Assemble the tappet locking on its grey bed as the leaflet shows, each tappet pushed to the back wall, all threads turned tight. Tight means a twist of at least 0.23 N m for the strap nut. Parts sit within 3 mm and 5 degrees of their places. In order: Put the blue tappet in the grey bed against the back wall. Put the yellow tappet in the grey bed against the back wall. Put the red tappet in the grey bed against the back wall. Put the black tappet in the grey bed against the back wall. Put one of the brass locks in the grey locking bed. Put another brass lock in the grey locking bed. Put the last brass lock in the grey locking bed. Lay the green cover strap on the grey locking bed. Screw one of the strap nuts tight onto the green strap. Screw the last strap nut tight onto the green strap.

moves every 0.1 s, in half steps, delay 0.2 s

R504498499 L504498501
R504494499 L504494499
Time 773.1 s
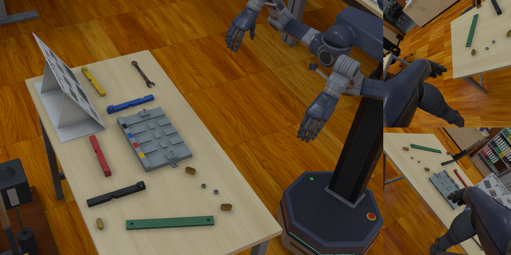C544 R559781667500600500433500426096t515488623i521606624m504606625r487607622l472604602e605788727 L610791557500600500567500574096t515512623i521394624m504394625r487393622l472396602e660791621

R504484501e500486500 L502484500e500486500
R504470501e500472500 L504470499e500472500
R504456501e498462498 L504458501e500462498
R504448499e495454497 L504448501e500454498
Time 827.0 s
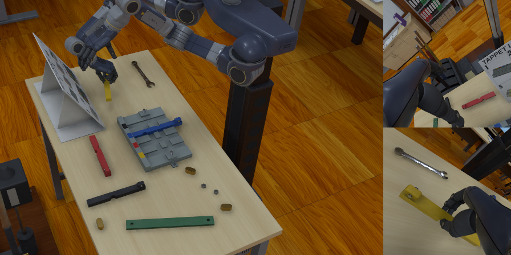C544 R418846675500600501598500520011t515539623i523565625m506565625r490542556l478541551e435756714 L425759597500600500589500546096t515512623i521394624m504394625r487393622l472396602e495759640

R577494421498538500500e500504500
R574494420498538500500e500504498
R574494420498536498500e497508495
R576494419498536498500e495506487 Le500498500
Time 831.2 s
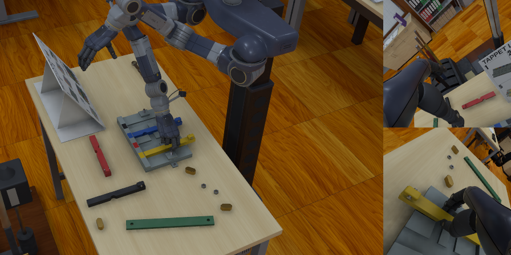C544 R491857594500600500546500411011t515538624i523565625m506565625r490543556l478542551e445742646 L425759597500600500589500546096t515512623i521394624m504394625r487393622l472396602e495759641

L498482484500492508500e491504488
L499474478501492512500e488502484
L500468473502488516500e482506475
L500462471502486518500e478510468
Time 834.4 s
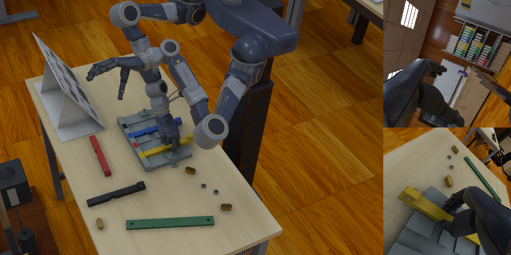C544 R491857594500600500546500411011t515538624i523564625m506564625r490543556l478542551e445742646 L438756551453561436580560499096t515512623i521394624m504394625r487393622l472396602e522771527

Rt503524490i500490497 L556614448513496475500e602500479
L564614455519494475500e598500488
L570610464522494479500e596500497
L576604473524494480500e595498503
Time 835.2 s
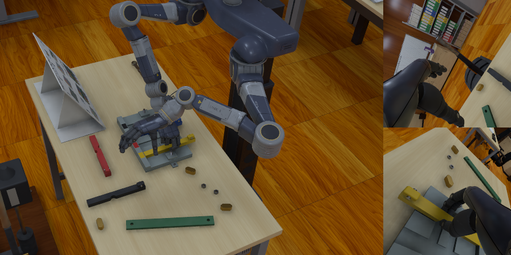C544 R491857594500600500546500411011t515537624i525564625m507564625r490543556l478542551e445742646 L467806533482587454594529517096t515512623i521394624m504394625r487393622l472396602e567771521

L571566513528488490500e561502523
L566558518526488490500e556502522
L560550521525488492500e548502524
L553542525523488495500e542502523
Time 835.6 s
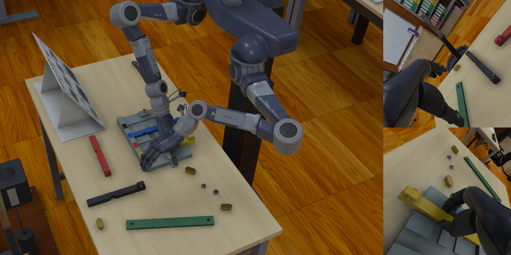C544 R491857594500600500546500411011t515537624i525564625m507564625r490543556l478542551e445742646 L483822536493596473594515531096t515512623i521394624m504394625r487393622l472396602e583772526

L546534524520488496500e535500521
L538528524518490496500e528498516
L532524524516492498500e524500517
L527518521514492499500
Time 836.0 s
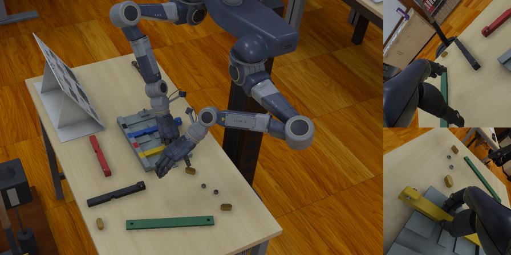C544 R491857594500600500546500411011t515537624i525564625m507564625r490543556l478542551e445742646 L495832541499599489591506541096t515512623i521394624m504394625r487393622l472396602e593773532

L522512516510494498500
L515508513508496498500
L508504508
hold
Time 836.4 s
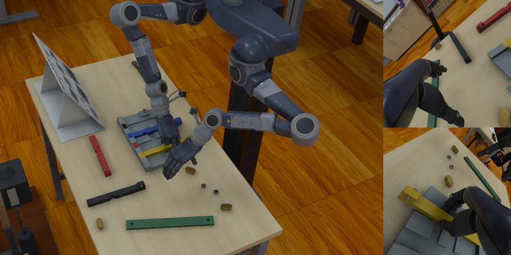C544 R491857594500600500546500411011t515537624i525564625m507564625r490543556l478542551e445742646 L500836545500600499589501546096t515512623i521394624m504394625r487393622l472396602e599773535

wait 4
L503498503
hold
L501498504
L501498504
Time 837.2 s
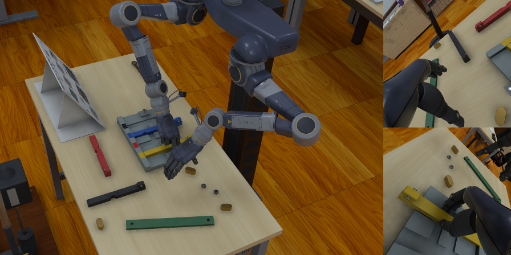C544 R491857594500600500546500411011t515537624i525564625m507564625r490543556l478542551e445742646 L501836546500600500589500546096t515512623i521394624m504394625r487393622l472396602e600773536

hold
R500502502t502517494i499494498m499492497
Rt500504499i500499500m500498500
Rt500499500i500501500m500502500
Rt500499499i500503500m500503500
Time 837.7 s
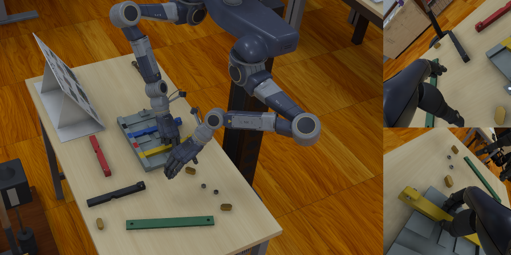C544 R491857594500600500546500411011t516537624i525564625m507563625r490543556l478542551e444742646 L501836546500600500589500546096t515512623i521394624m504394625r487393622l472396602e600773536

Rt500498499i500504500m500505500
Rt500494499i500506500m500507500r500499501l500500501
Rt500487500i500507500m500512501r500498504l501498503
Ri499503501m500514502l501497504
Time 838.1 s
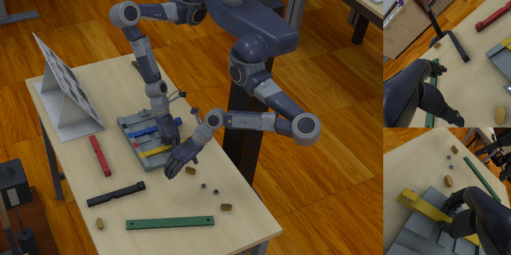C544 R491857594500600500546500411016t516534624i525567625m507564624r490543556l478542551e444742646 L501836546500600500589500546096t515512623i521394624m504394625r487393622l472396602e600773536

Rt500494500m499515502r500499506l500499504
Ri499499500m499515503r500499505l500499503
R504500501m500515503r500499504
R502490500m500515504r500500502l501500502
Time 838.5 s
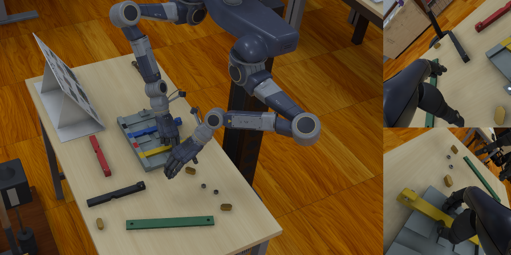C544 R490857594500600500546500411033t515522624i524572626m506568623r490541560l478539555e444742646 L501836546500600500589500546096t515512623i521394624m504394625r487393622l472396602e600773536

R500478498502502502500m500515504r500500502l501500502
R491464496500510500500
R474458496500520500500m500506501l500500502
R450462495500532500500m499502500
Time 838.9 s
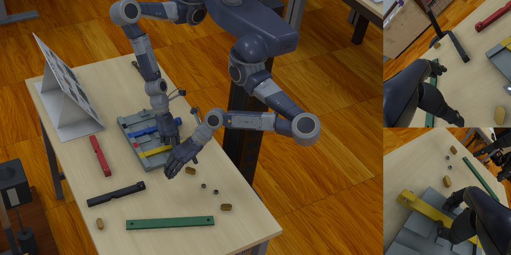C544 R490854594500600500546500411038t515522624i523571625m506579626r490540565l479539558e445739646 L501836546500600500589500546096t515512623i521394624m504394625r487393622l472396602e600773536

R437472494502542500500m500493499e500470520
R430484491500548500500m500488498e494486520
R428494492500548500500m500489498e495494513
R426498490500550500500m500494499e494500510
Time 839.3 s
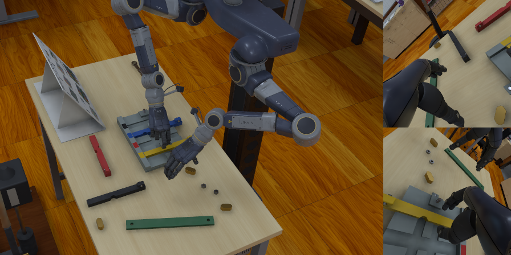C544 R480846592500600500524500403039t515522624i523571625m506583627r490540566l479539560e446731650 L501836546500600500589500546096t515512623i521394624m504394625r487393622l472396602e600773536

R428498488500550500500e495504505
R428500488500550500500e498504500
R428500490500550500500e500504498
R428498490500550502500e499506496
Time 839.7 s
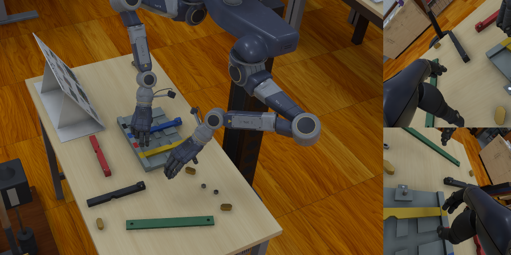C544 R464846589501600500486500401034t515522624i523571625m506572625r490540566l479539560e445730652 L501836546500600500589500546096t515512623i521394624m504394625r487393622l472396602e600773536

R426498488500550502500e497512497
R428498488498548500500e492518502
R428498490498548500500e485528507
R428500490500550500500e481538508
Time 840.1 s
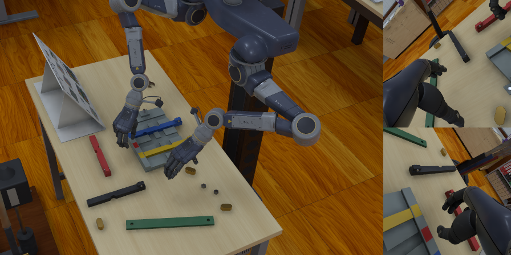C544 R447846585501600500449501414034t515522624i523571625m506572625r490540566l479539560e444732652 L501836546500600500589500546096t515512623i521394624m504394625r487393622l472396602e600773536

R430502489500550502500e481548506
R434504490500544502500e481556508
R443508492500538500500e483560508
R460516495500528500500e489554505
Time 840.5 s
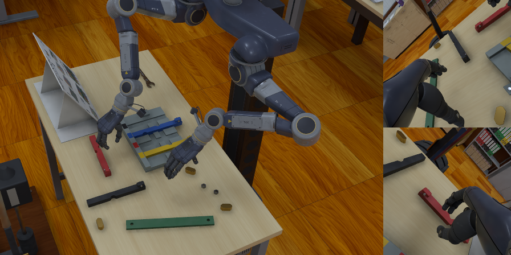C544 R431846582501600500421500439034t515522624i523571625m506572625r490540566l479539560e440740654 L501836546500600500589500546096t515512623i521394624m504394625r487393622l472396602e600773536

R477516499500516502500e494544499
R490510502498506502500e496526501
R498502502498502500500
R502498502
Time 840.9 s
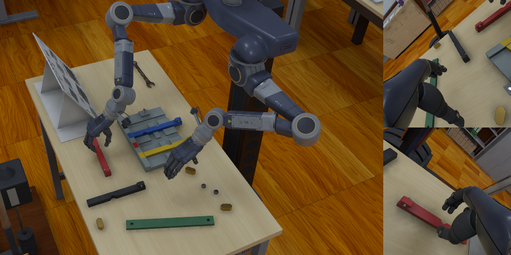C544 R422849581501600501410501457034t515522624i523571625m506572625r490540566l479539560e438751655 L501836546500600500589500546096t515512623i521394624m504394625r487393622l472396602e600773536

hold
R500502502
R500516502e497528503
R500532502e494546508
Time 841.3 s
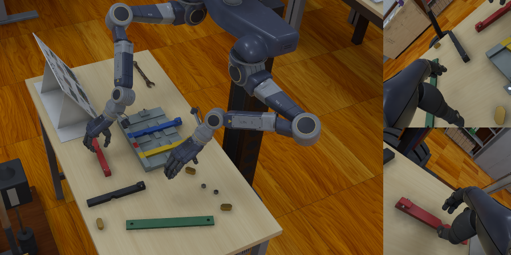C544 R421850581501600500409501458034t515522624i523571625m506572625r490540566l479539560e437752656 L501836546500600500589500546096t515512623i521394624m504394625r487393622l472396602e600773536

R499542504e496558509
R501546504e499558506
R501538504500500502500
R500524502
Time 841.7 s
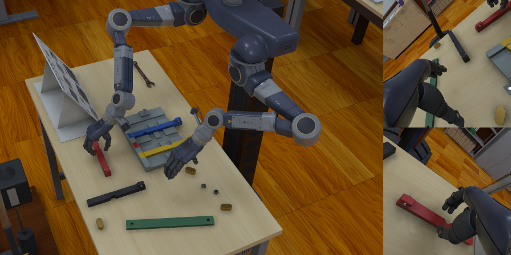C544 R421856580501600500409501458034t515522624i523571625m506572625r490540566l479539560e436760657 L501836546500600500589500546096t515512623i521394624m504394625r487393622l472396602e600774536

R500512502
hold
hold
hold
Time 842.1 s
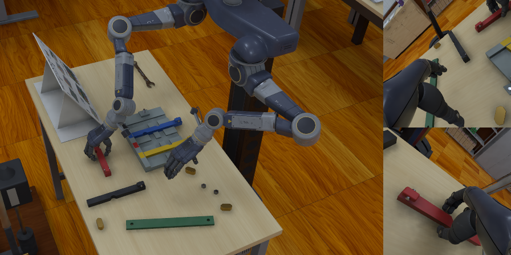C544 R421862581500600501409500458034t515522624i523571625m506572625r490540566l479539560e437766657 L501836546500600500589500546096t515512623i521394624m504394625r487393622l472396602e600773536

hold
hold
R499498504
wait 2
Ri500499500m500499500
Rt500503500i500496500m500496500
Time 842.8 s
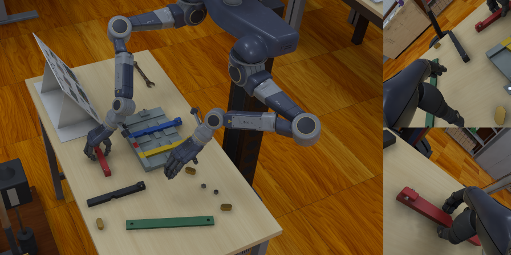C544 R421862581500600500409500458034t515522624i523571625m506572625r490540566l479539560e437766657 L501836546500600500589500546096t515512623i521394624m504394625r487393622l472396602e600773536

Rm500496500
Rt500503500i500496500m500496500
Rt499503500i500496500m500496500
Ri500496500m500496500
Rt500503500i500496500m500496500
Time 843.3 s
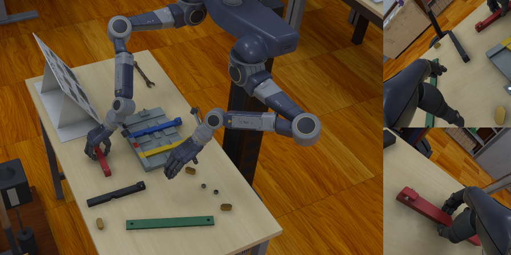C544 R421862581500600500409500458026t516525624i523567625m506567625r490540566l479539560e437766657 L501836546500600500589500546096t515512623i521394624m504394625r487393622l472396602e600773536

Rt500498500i500496500m500496500
Ri500495500m500495500
Rt500507499i500497499m500498499l500500499
Rt501518495i499493497m500494496r500500497l500500497
Rt503527491i498489495m499490494l501500497
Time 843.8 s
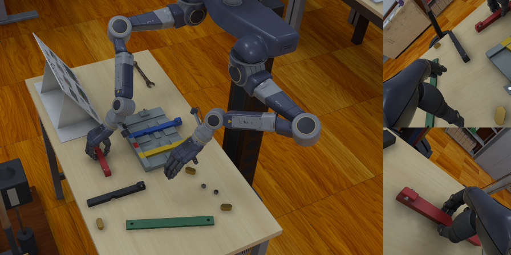C544 R421862581500600500409500458022t515525624i524562626m506562626r490540566l479539560e437766657 L501836546500600500589500546096t515512623i521394624m504394625r487393622l472396602e600773536

Rm499488495r500500497
R500494502i498487496r500500497l501501498
R501490504l501500498
R501478504r500500497l500500498
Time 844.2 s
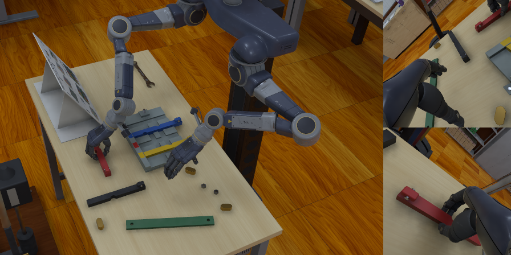C544 R421862581500600500409500458018t515529623i523562625m506562624r490540563l479539557e437766657 L501836546500600500589500546096t515512623i521394624m504394625r487393622l472396602e600773536

R500462502t502524492i498487495r500500497l500500498
R512442506498492500500e490458519
R528424514498480500500r500501498l500501498e486444530 Le500500498
R546430520500468500500e488446536
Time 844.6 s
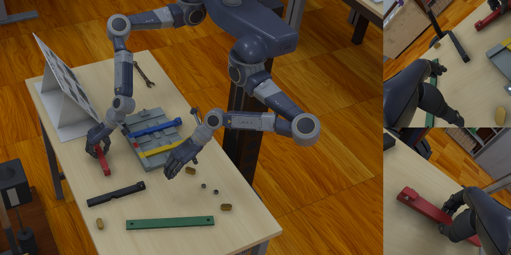C544 R421859581500600500409500458018t515528624i524562625m506562625r491540559l479540554e436764658 L501836546500600500589500546096t515512623i521394624m504394625r487393622l472396602e600773536

R561454527500456500500e489456541
R571478531500450498500r499501499l500501499e491468541
R571488533500450498500e492478539
R571496533500448500500e495484532
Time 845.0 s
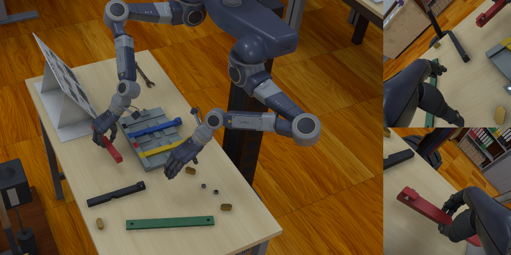C544 R430847585500600500421500438018t515528624i523562625m506562625r491541558l479541552e433753666 L501836546500600500589500546096t515512623i521394624m504394625r487393622l472396602e600774536

R571496531500448500500r500501499e497484525
R573496531500450498500e500482518
R571494533500450498500e502480516
R571494533500450498500e504476507
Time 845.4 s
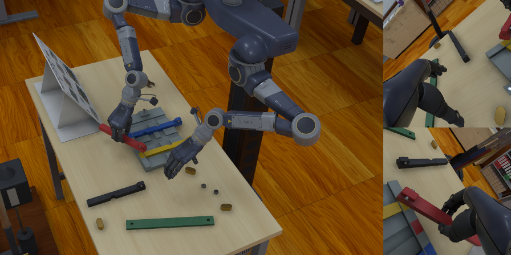C544 R446846591500600500452500413018t515528624i523562625m506562625r490542557l478542552e432749674 L501836546500600500589500546096t515512623i521394624m504394625r487393622l472396602e600773536

R571496531500450500500
R573496531500450500500
R571496531502450498500
R571496531502450498500
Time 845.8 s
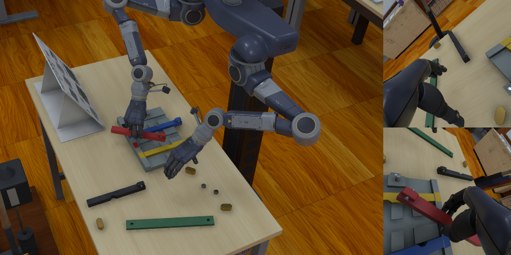C544 R461846598500600500488500401018t515528624i523562625m506562625r490542556l478542551e432745676 L501836546500600500589500546096t515512623i521394624m504394625r487393622l472396602e600773536

R571500531500450500500
R564510529500456500500
R550518524500464500500
R534524515500476500500
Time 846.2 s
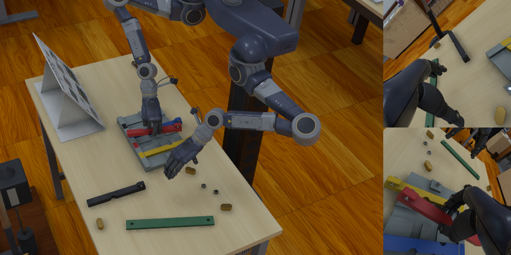C544 R477846605500600500527500404018t515528624i523562625m506562625r490542556l478542551e433741673 L501836546500600500589500546096t515512623i521394624m504394625r487393622l472396602e600773536

R519524510500488498500
R508514506500494498500
hold
R500496502
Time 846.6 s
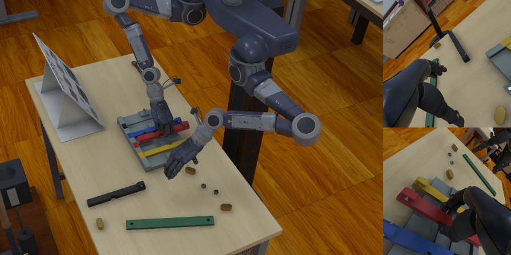C544 R485852608500600500545500411018t515528624i523562625m506562625r490542556l478542551e433746669 L501836546500600500589500546096t515512623i521394624m504394625r487393622l472396602e600773536

hold
hold
R502502500502500498500
R502512498503502495500
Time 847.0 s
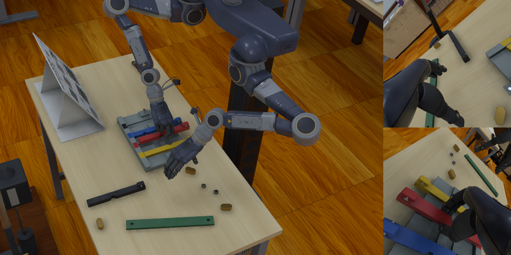C544 R485853608500600500546500411018t515528624i523562625m506562625r490542556l478542551e433746669 L501836546500600500589500546096t515512623i521394624m504394625r487393622l472396602e600773536

R502512498
R502504500
R502500502
R500500502
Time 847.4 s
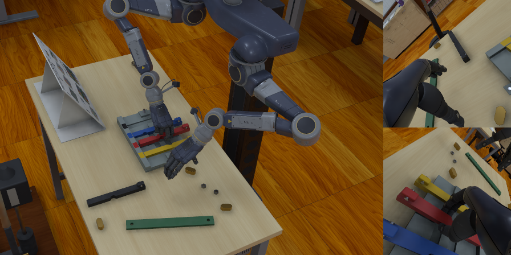C544 R485856607503600502545500411018t515528624i523562625m506562625r490542556l478542551e433748667 L501836546500600500589500546096t515512623i521394624m504394625r487393622l472396602e600773536

R498500502
R496498501
R496496499
R496496499
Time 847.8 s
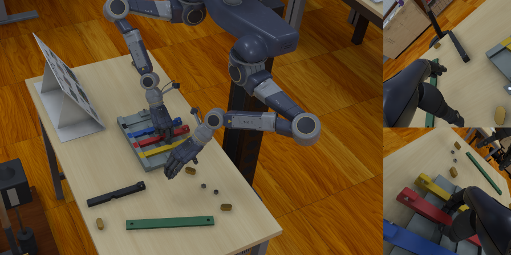C544 R485857607502600502545500411018t515528624i523562625m506562625r490542556l478542551e433749667 L501836546500600500589500546096t515512623i521394624m504394625r487393622l472396602e600773536

hold
R500498502
hold
hold
